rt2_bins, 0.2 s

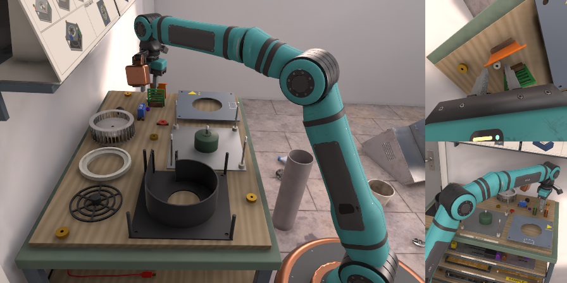R 815 -446 62, 7 1 -100, -98 17 -7, 34. Camera 528 585 560, 3 -83 -56, -99 -8 7

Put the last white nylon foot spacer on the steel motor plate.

0 128 128 128 128 129 128 175
